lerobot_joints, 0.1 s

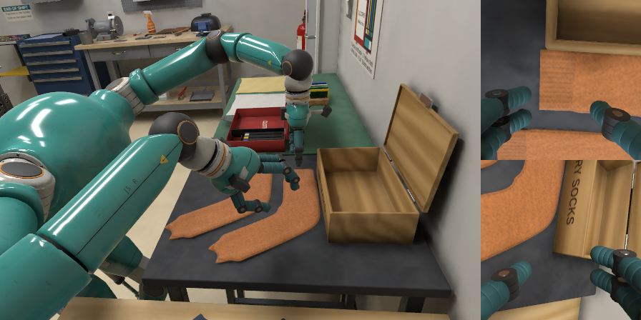R joints 95 85 -41 126 80 -66 50, 548 -162 988, 60 38 -71, 70 19 69, 52, tips 0 -35 146, 12 34 147, -12 34 147. L joints 137 50 -98 74 -65 84 -41, 601 108 921, 0 -1 -100, 0 -100 1, 52, tips 0 35 146, 12 -34 146, -12 -34 146. Torso joints 351. Base. Camera 562 -646 1343, -13 86 -50, 99 10 -9
{"right_j1.pos": 94.8, "right_j2.pos": 85.2, "right_j3.pos": -41.3, "right_j4.pos": 126.0, "right_j5.pos": 79.6, "right_j6.pos": -65.8, "right_j7.pos": 49.5, "right_grip.pos": 42, "right_thumb_x.pos": 0.0, "right_thumb_y.pos": -35.3, "right_thumb_z.pos": 145.7, "right_index_x.pos": 11.5, "right_index_y.pos": 34.2, "right_index_z.pos": 146.9, "right_middle_x.pos": -11.5, "right_middle_y.pos": 34.2, "right_middle_z.pos": 146.9, "left_j1.pos": 136.9, "left_j2.pos": 50.5, "left_j3.pos": -98.4, "left_j4.pos": 74.3, "left_j5.pos": -65.5, "left_j6.pos": 84.0, "left_j7.pos": -41.0, "left_grip.pos": 41, "left_thumb_x.pos": 0.0, "left_thumb_y.pos": 35.0, "left_thumb_z.pos": 145.7, "left_index_x.pos": 11.5, "left_index_y.pos": -34.0, "left_index_z.pos": 146.5, "left_middle_x.pos": -11.5, "left_middle_y.pos": -34.0, "left_middle_z.pos": 146.5, "t1.pos": 350.7, "forward.pos": 0.0, "left.pos": 0.0, "turn_left.pos": 0.0}

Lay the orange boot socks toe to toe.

{"right_j1.pos": 101.7, "right_j2.pos": 82.9, "right_j3.pos": -48.8, "right_j4.pos": 124.0, "right_j5.pos": 87.0, "right_j6.pos": -72.8, "right_j7.pos": 47.1, "right_grip.pos": 42, "right_thumb_x.pos": 0.0, "right_thumb_y.pos": -35.3, "right_thumb_z.pos": 145.9, "right_index_x.pos": 11.5, "right_index_y.pos": 34.5, "right_index_z.pos": 146.9, "right_middle_x.pos": -11.5, "right_middle_y.pos": 34.5, "right_middle_z.pos": 146.9, "left_j1.pos": 136.5, "left_j2.pos": 50.3, "left_j3.pos": -98.5, "left_j4.pos": 74.2, "left_j5.pos": -65.5, "left_j6.pos": 83.7, "left_j7.pos": -41.0, "left_grip.pos": 42, "left_thumb_x.pos": 0.0, "left_thumb_y.pos": 35.3, "left_thumb_z.pos": 145.8, "left_index_x.pos": 11.5, "left_index_y.pos": -34.4, "left_index_z.pos": 146.5, "left_middle_x.pos": -11.5, "left_middle_y.pos": -34.4, "left_middle_z.pos": 146.5, "t1.pos": 353.2, "forward.pos": 0.0, "left.pos": 0.1, "turn_left.pos": 0.0}
